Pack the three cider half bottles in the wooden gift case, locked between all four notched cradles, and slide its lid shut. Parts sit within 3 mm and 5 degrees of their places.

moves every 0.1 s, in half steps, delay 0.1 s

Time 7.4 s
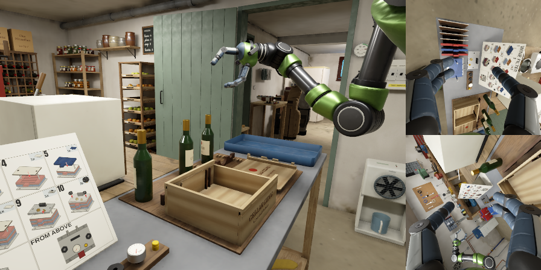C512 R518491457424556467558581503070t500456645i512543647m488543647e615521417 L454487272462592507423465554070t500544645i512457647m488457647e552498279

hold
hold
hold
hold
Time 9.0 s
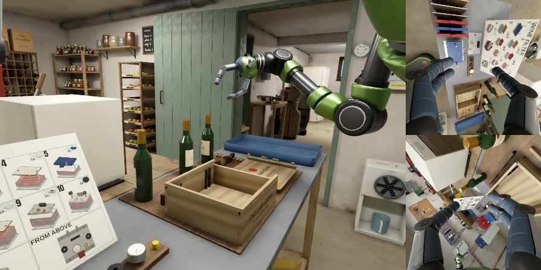C512 R522507472431568478571569491048t500467646i512532647m488532647e615521419 L462493289472593523425464555070t500544645i512457647m488457647e555501283

R525620610499532460500t500507498i500495499m500495499 L550540623532520478500
R525618610499532460500t500502500i500497500m500498500 L550540621532520478500
R525618610499532460500t500505499i500496499m500496499 L550540621532520478500
R525616612499532458500t500513496i500489497m500489497 L552540619530518478500
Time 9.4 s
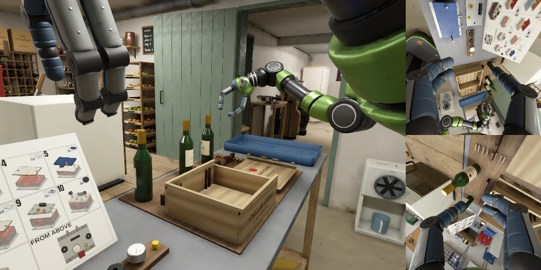C512 R526529493446583488583551475028t500477645i512523646m488523646e612520424 L470500312489590543427463558070t500544645i512457647m488457647e560505290

R525618610501532458500t500502500i500498500m500498500 L546534603526516481500
R525620610501530456500t500507498i500494499m500494499 L538526582520512484500
R522624606503530455500t500493503i500504502m500504502 L524516552515508488500
R517624599503528453500 L513508527
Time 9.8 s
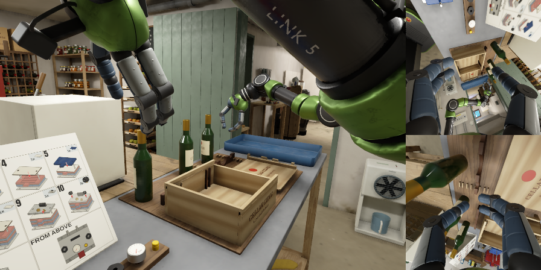C512 R531551513467594496586528458016t500484643i512517645m488517645e607517434 L479506332504582557428462559070t500544645i512457647m488457647e564509295

R513616577503524455500 L507504507504502498500
R508600553502518462500
R503568530503512473500
R501538512502506484500 L502498498
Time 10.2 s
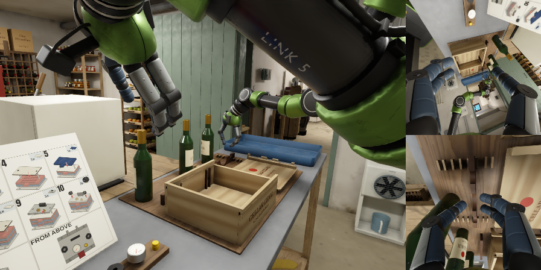C512 R534572528493600498584505446024t500479646i512520647m488520647e598511446 L480507336508580560428463559070t500544645i512457647m488457647e565509296

hold
R502502500502502498500
hold
hold
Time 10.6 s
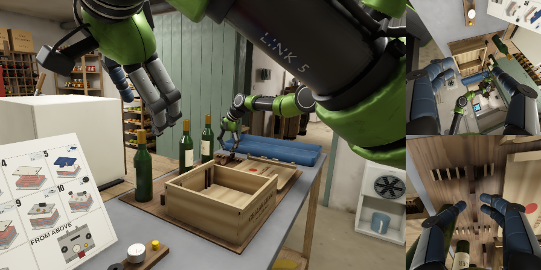C512 R534578530500600499582500443024t500478646i512520647m488520647e596509448 L480507336508580560429462559070t500544645i512457647m488457647e565509296

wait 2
L504498498
R504494498 L506496497
R506492497 L508494497
L508494497
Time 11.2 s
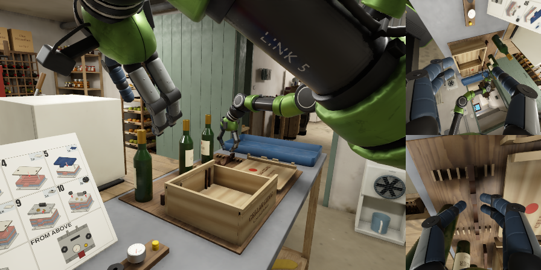C512 R534578530500600500582500443024t500478646i512520647m488520647e596509448 L480507336508580560429462559070t500544645i512457647m488457647e565509296

hold
hold
hold
R502518498
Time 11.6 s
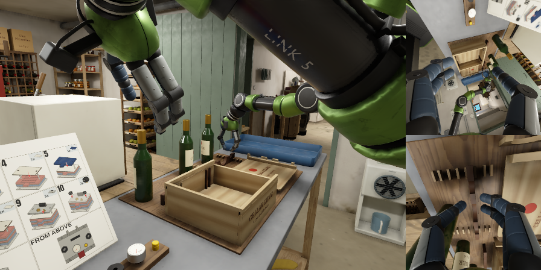C512 R535577530500600500582500443024t500478646i512520647m488520647e596509448 L481507336508580560428462559070t500544645i512457647m488457647e566509296

R500536496
R500550496
R498550496
R500546496
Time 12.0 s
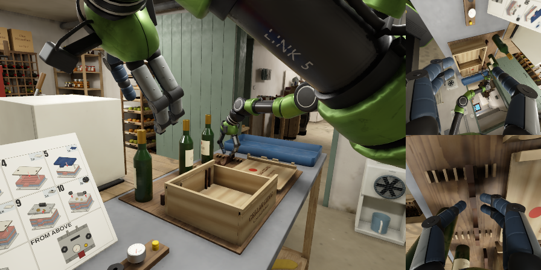C512 R534583530500600500582500443024t500478646i512520647m488520647e595509449 L481507336508580560428462559070t500544645i512457647m488457647e566509296

R502538496502500500500t500505500i500495500m500496500
R502526498t500506500m500495500
R502516498t500506500i500495500m500495500
Rt500506500i500494500m500495500
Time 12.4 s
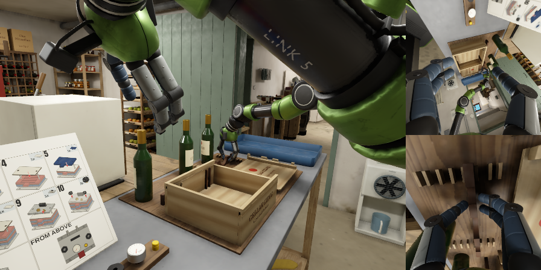C512 R534590530500600500582500443016t500483646i512516647m488517647e594507450 L481507336508580560429462559070t500544645i512457647m488457647e566509296

Rt500506500i500495500m500495500
Rt500506500i500494500m500495500
Rt500502499i500498499m500499499
Rt500507496i500494497m500495497
Rt500513493i500490495m500491496
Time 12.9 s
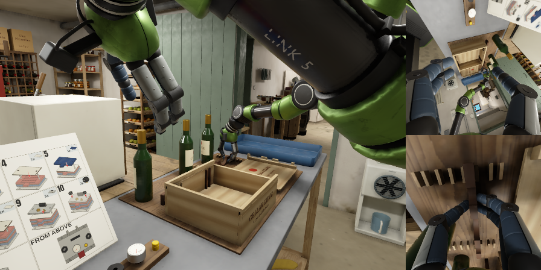C512 R534591530500600500582500443009t500487647i512513648m488514647e594507451 L481507336508580560429462559070t500544645i512457647m488457647e566509296

Rt500516492i500487494m500488495
Rt500515493i500488495m500489496
Rt500514494
hold
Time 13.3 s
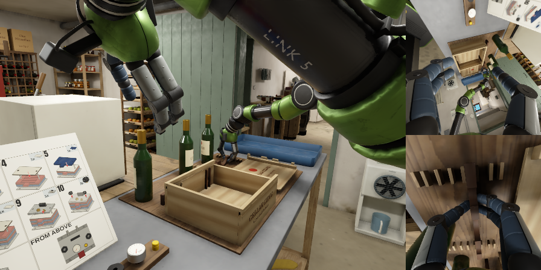C512 R534591530500600500582500443007t500488645i512513647m488513646e594507451 L481507336508580560428462559070t500544645i512457647m488457647e566509296

hold
R502472498500498500500
R503446492500494502500
R509424471498478504500
R514418444495460507500
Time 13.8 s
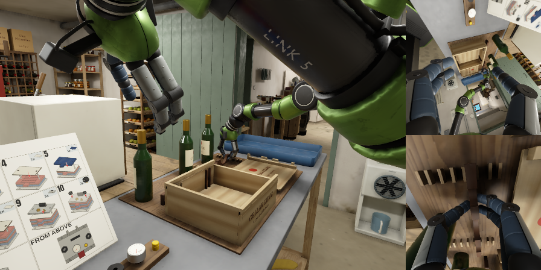C512 R534587530500600500583500444007t500488645i512513647m488513646e595508449 L481507336508580560428463559070t500544645i512457647m488457647e566509296

R510420412493446507500
R501426389491438507500
R492436374493436505500
R485444367494434503500
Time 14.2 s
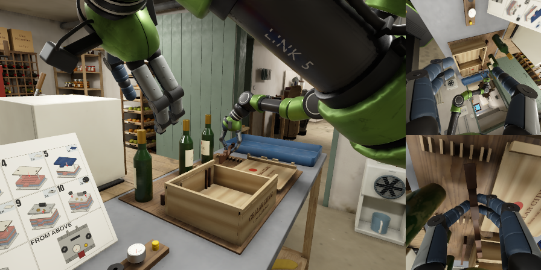C512 R535574517497600497595502469007t500488645i512513647m488513646e601514440 L481507336508580560429462559070t500544645i512457647m488457647e566509296

R478452364496436502500
R476458362500436502500
R474462360502438502500
R474466358504438502500
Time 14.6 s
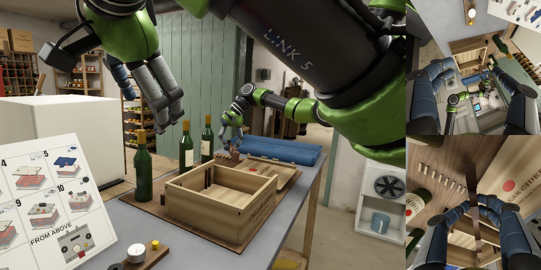C512 R532565494497600494600503508007t500488645i512513647m488513646e604518430 L481507336508580560428463559070t500544645i512457647m488457647e565509296

R474470358504436502500
R474476356504434502500
R474486358504430502500
R474496364504428500500
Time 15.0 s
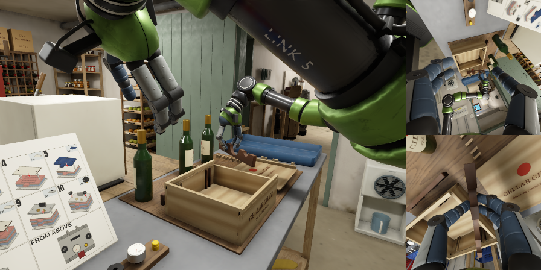C512 R527560469498600497589503545007t500488645i512513647m488513646e607520421 L481507335508580560429462559070t500544645i512457647m488457647e565509296

R478508392504432500500
R483516423502442498500
R491516457500460498500
R496510478500478498500
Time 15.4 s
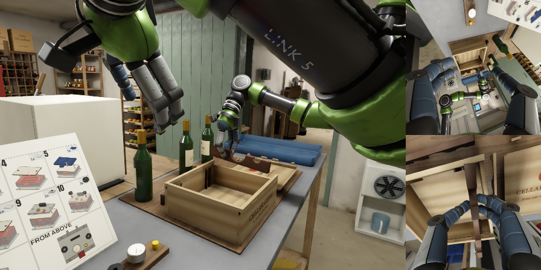C512 R523560449499600500564501577007t500488645i512513647m488513646e607520417 L481507335508580560429462559070t500544645i512457647m488457647e565509296

hold
Rt500513495i500487495m500488495
hold
hold
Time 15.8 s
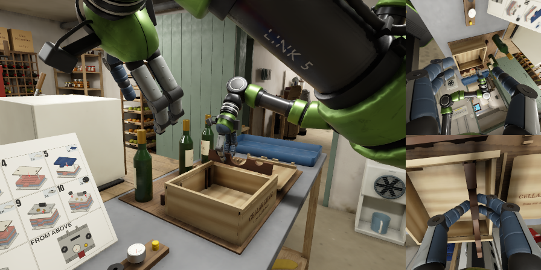C512 R522562446500600500557500582007t500488645i512513647m488513646e606520417 L481507335508580560429462559070t500544645i512457647m488457647e566509296

hold
hold
R502500500
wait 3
R500500500497500492500
R496502500496500484500
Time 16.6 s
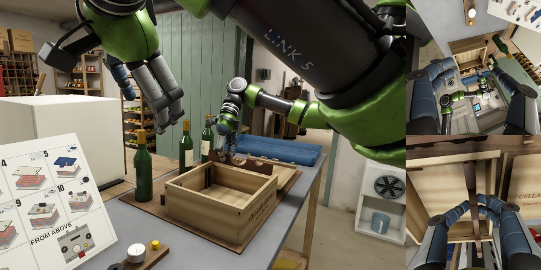C512 R522562446500600500557500582007t500488645i512512647m488513646e606520417 L481507335508580560429462559070t500544645i512457647m488457647e566509296

R492504501496502478500
R492506499496502478500
R496516498
R498524498
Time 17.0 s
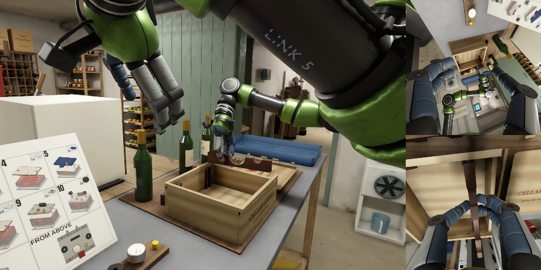C512 R521563447511599497557496582007t500488645i512512647m488513646e600519420 L481507335508580560428462559070t500544645i512457647m488457647e566509296

R502532500
R502530500500500500500
R502522502
R498512502
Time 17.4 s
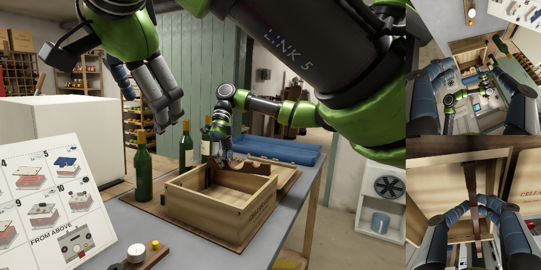C512 R521568446514599497557495582007t500488645i512512647m488513646e599518421 L481507335508580560429462559070t500544645i512457647m488457647e566509296

R498504502503500506500
R500504500505500509500
R504506498510500513500
R506510497510500513500
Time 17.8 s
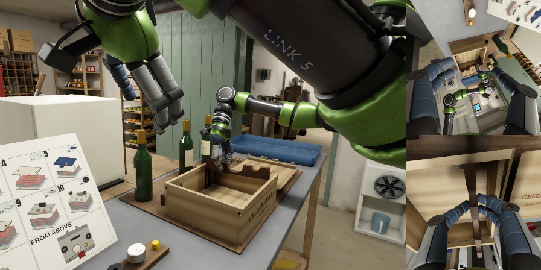C512 R520570447511599498557495582007t500488645i512512647m488513646e600519420 L481507335508580560428462559070t500544645i512457647m488457647e566509296

R506518497507500511500
R504526498505500509500
R502536498
R502540500
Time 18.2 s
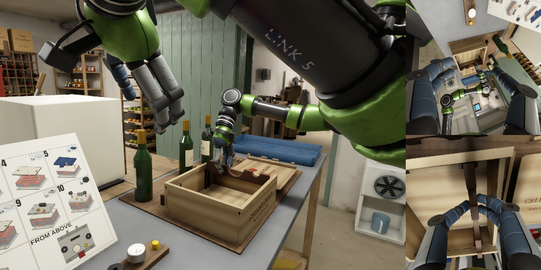C512 R521573447504600503558495582007t500488645i512512647m488513646e604520418 L481507335508580560429462559070t500544645i512457647m488457647e566509296

R502530500
hold
hold
hold
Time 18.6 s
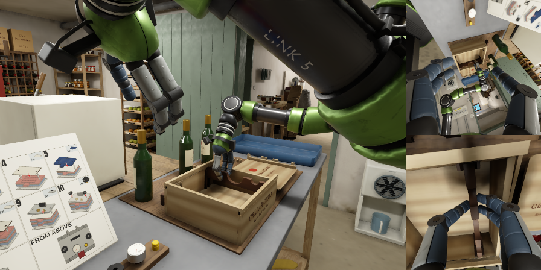C512 R520579447503600503558496582007t500488645i512512647m488513646e605520417 L481507335508580560428462559070t500544645i512457647m488457647e566509296

R502508498509500495500t500511496i500489496m500489496
R502518496517500490500t500508497i500491497m500492497
R500526496521500488500t500506498i500493497m500493497
R500526496517500488500t500505499i500494498m500495498
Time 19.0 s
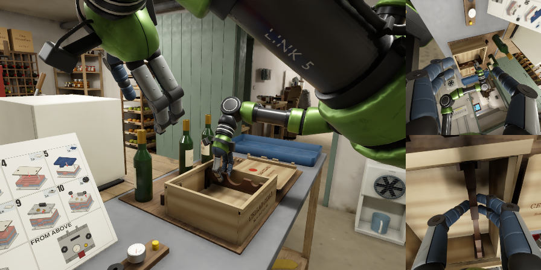C512 R520580447506600508557490581008t500487645i512512647m488513646e604520417 L481507335508580560429462559070t500544645i512457647m488457647e566509296

R500526498t500504499i500495498
R502524500m500495498
R502524500500500498500t500503499i500495498m500496498
R502524500
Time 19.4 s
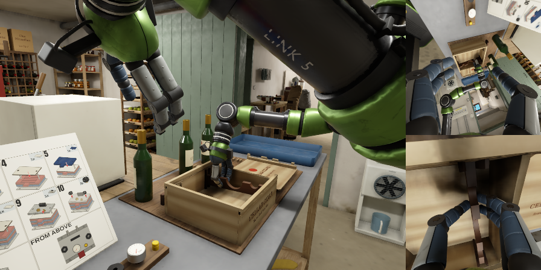C512 R520585446511598515557481580009t500487646i512513647m488513646e603520417 L481507335508580560429462559070t500544645i512457647m488457647e566509296

R502522500i500496499m500497499
R502522500i500497499
hold
R502508498
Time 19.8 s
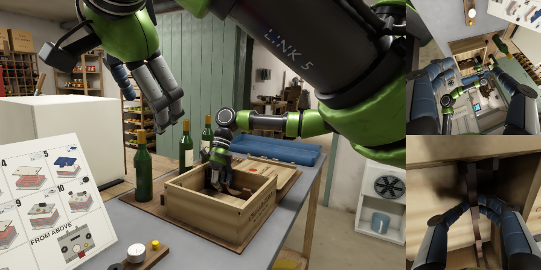C512 R520589447512598514557481580009t500486646i512513647m488513646e602519417 L481507335508580560429462559070t500544645i512457647m488457647e566509296

Rt500503499
hold
R502502500500500498500
hold
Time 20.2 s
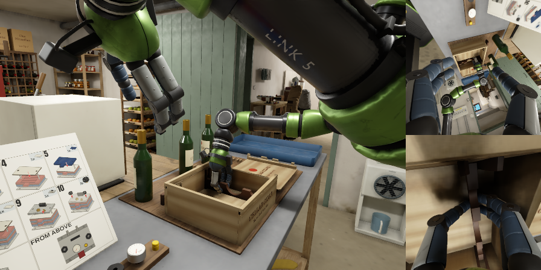C512 R520590446512598515557481580009t500487646i512513647m488514646e602519417 L481507335508580560429462559070t500544645i512457647m488457647e566509296

Rm500497499
Rt500502499i500497499m500498499
Rt500501500i500499500m500499500
Rt500499500i500501500m500501500
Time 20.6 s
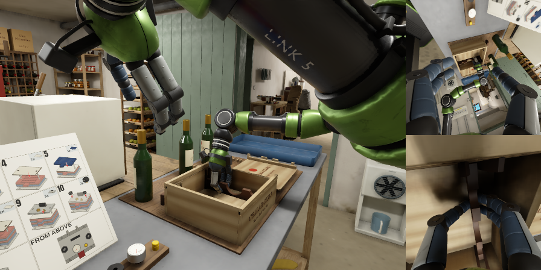C512 R520590447513598514556481580009t500487646i512513647m488514646e601519417 L481507335508580560429462559070t500544645i512457647m488457647e566509296

Rt500498500i500502500m500502500
Rt500496500i500503500m500503500
Rt500495500i500504500m500504500
Rt500495500i500504500m500503500
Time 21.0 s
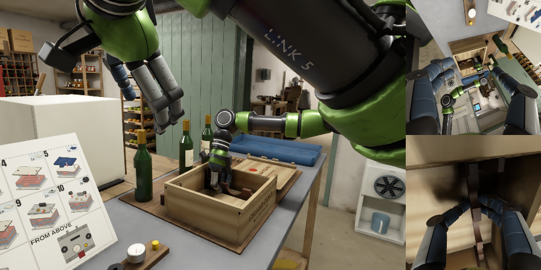C512 R520590447513598514556481580013t500485645i512515647m488516647e601519417 L481507335508580560429462559070t500544645i512457647m488457647e566509296

Rt500495501m500501500
Rt500495501m500501500
Rt500495501
R502494500t500495501i500502500
R502462500
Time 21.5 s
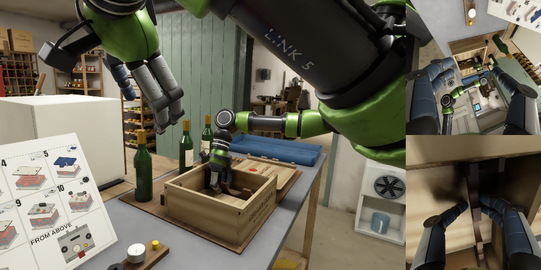C512 R520590446513598514556481580019t500482645i512518647m488518647e601519417 L481507335508580560429462559070t500544645i512457647m488457647e566509296

R502426500t500496501
R502400500t500501500
R504394500500498500500
R508402503502492502500i500499500
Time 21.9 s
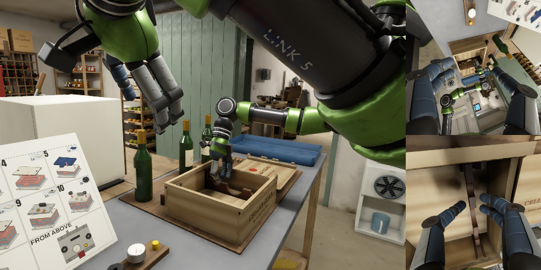C512 R520578446512598514556481580023t500478646i512520647m488518647e602520417 L481507335508580560429462559070t500544645i512457647m488457647e566509296

R517416512507482505500
R552446536517464510500t500501500
R588474562526446513500t500502500i500498500m500499500
R618496581530440513500t500501500i500499500m500499500
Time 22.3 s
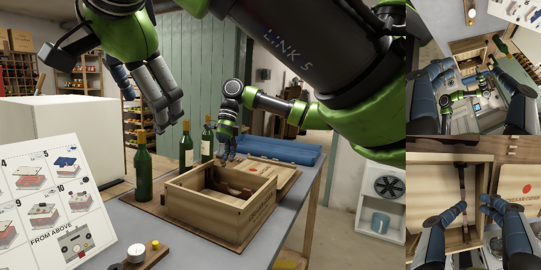C512 R525565450505597522545478587021t500480646i512519647m488518647e605520416 L481507335508580560428462559070t500544645i512457647m488457647e566509296

R631506590531440511500m500499500
R635514593531444509500m500501500
R635520593531446505500m500501500
R635522591528448503500
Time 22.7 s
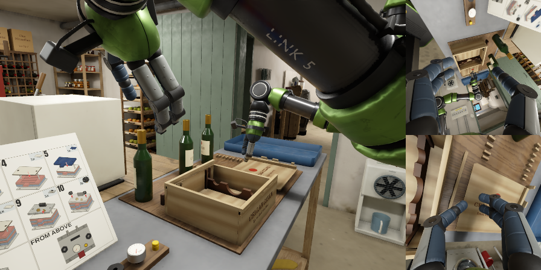C512 R547566467487592538514464592020t500481646i512518647m488518647e621522408 L481506335508580560429462559070t500544645i512457647m488457647e566509296

R635520591528448501500
R637518591526446499500
R639518591524446495500
R643516588523446493500
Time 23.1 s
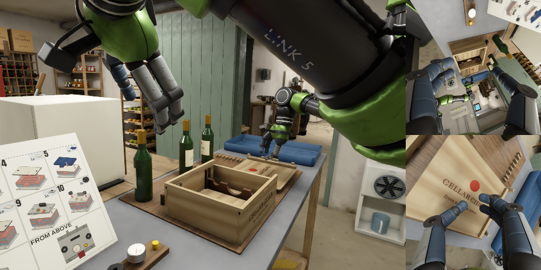C512 R570569483471584546486449585020t500481646i512518647m488518647e627521399 L481507335508580560428462559070t500544645i512457647m488457647e565509296

R643514588521446494500
R643512588521442492500
R641512587521440492500
R619512573521440494500
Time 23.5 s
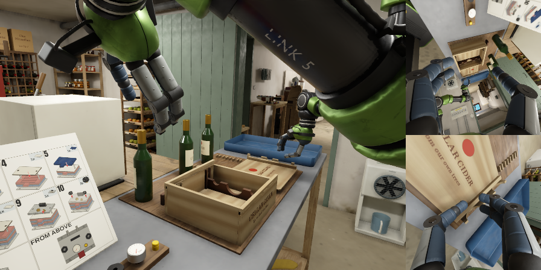C512 R594571498458579544457440568020t500481646i512518647m488518647e622521400 L481507335508580560429462559070t500544645i512457647m488457647e565509296

R593510556517444494500
R558506534511460495500
R534502518508476497500
hold
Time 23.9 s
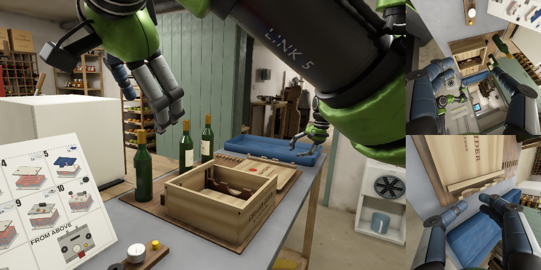C512 R609573507447577536438436546020t500481646i512518647m488518647e621522409 L481507336508580560429462559070t500544645i512457647m488457647e565509296

R506500501
hold
hold
hold
R504524498
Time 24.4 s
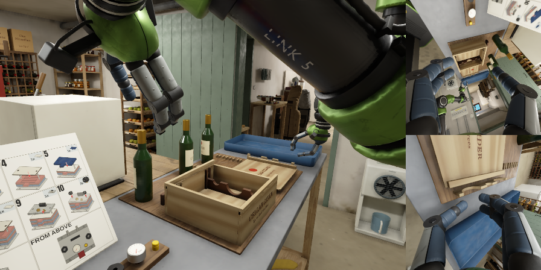C512 R610573508447577536437436543020t500481646i512518647m488518647e621522410 L481507335508580560429462559070t500544645i512457647m488457647e565509296

R506548495502502498500
R505562493
R504558496
R498546500500500500500
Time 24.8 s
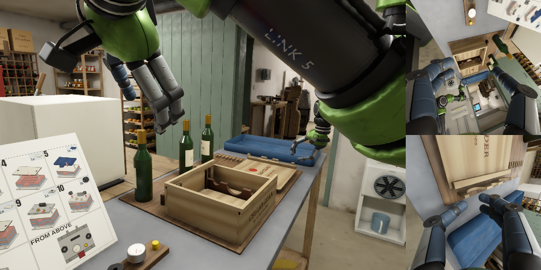C512 R610579508448577537437436543020t500481646i512518647m488518647e621522409 L481507336508580560429462559070t500544645i512457647m488457647e565509296

R491532507
R483516512
R476506517
R468500522
